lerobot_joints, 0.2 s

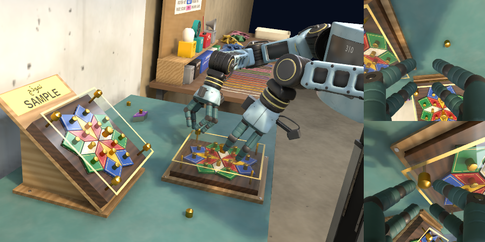R joints 55 50 -67 115 -118 70 105, 483 -118 91, 30 30 -91, -71 71 0, 21, tips 18 -18 130, 19 19 131, -19 15 129, -19 -15 129. L joints 112 75 -114 133 -101 62 120, 436 212 173, 36 -21 -91, 50 86 0, 20, tips 18 18 131, 19 -18 131, -19 -18 131, -19 18 131. Torso joints 713. Base. Camera 659 967 522, -11 -93 -36, -99 8 10
{"right_j1.pos": 54.8, "right_j2.pos": 50.5, "right_j3.pos": -66.7, "right_j4.pos": 114.9, "right_j5.pos": -118.1, "right_j6.pos": 70.3, "right_j7.pos": 104.8, "right_grip.pos": 19, "right_thumb_x.pos": 18.4, "right_thumb_y.pos": -18.5, "right_thumb_z.pos": 130.2, "right_index_x.pos": 18.6, "right_index_y.pos": 18.7, "right_index_z.pos": 130.7, "right_middle_x.pos": -18.6, "right_middle_y.pos": 14.8, "right_middle_z.pos": 129.2, "right_ring_x.pos": -18.6, "right_ring_y.pos": -14.8, "right_ring_z.pos": 129.2, "left_j1.pos": 111.7, "left_j2.pos": 75.4, "left_j3.pos": -114.4, "left_j4.pos": 133.0, "left_j5.pos": -100.6, "left_j6.pos": 61.7, "left_j7.pos": 119.8, "left_grip.pos": 18, "left_thumb_x.pos": 18.2, "left_thumb_y.pos": 18.0, "left_thumb_z.pos": 131.0, "left_index_x.pos": 18.6, "left_index_y.pos": -18.2, "left_index_z.pos": 131.1, "left_middle_x.pos": -18.6, "left_middle_y.pos": -18.0, "left_middle_z.pos": 130.8, "left_ring_x.pos": -18.6, "left_ring_y.pos": 18.5, "left_ring_z.pos": 131.1, "t1.pos": 713.3, "forward.pos": 0.0, "left.pos": 0.0, "turn_left.pos": 0.0}

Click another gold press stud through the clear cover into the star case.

{"right_j1.pos": 55.4, "right_j2.pos": 56.9, "right_j3.pos": -63.6, "right_j4.pos": 119.0, "right_j5.pos": -112.9, "right_j6.pos": 71.2, "right_j7.pos": 102.2, "right_grip.pos": 22, "right_thumb_x.pos": 18.4, "right_thumb_y.pos": -20.2, "right_thumb_z.pos": 130.7, "right_index_x.pos": 18.6, "right_index_y.pos": 20.6, "right_index_z.pos": 130.6, "right_middle_x.pos": -18.6, "right_middle_y.pos": 20.2, "right_middle_z.pos": 130.7, "right_ring_x.pos": -18.6, "right_ring_y.pos": -20.1, "right_ring_z.pos": 130.8, "left_j1.pos": 111.8, "left_j2.pos": 75.4, "left_j3.pos": -114.4, "left_j4.pos": 133.1, "left_j5.pos": -100.6, "left_j6.pos": 61.7, "left_j7.pos": 119.9, "left_grip.pos": 18, "left_thumb_x.pos": 18.2, "left_thumb_y.pos": 17.6, "left_thumb_z.pos": 131.0, "left_index_x.pos": 18.6, "left_index_y.pos": -18.8, "left_index_z.pos": 131.0, "left_middle_x.pos": -18.6, "left_middle_y.pos": -17.8, "left_middle_z.pos": 130.8, "left_ring_x.pos": -18.6, "left_ring_y.pos": 17.8, "left_ring_z.pos": 131.2, "t1.pos": 713.3, "forward.pos": -0.1, "left.pos": 0.0, "turn_left.pos": 0.0}
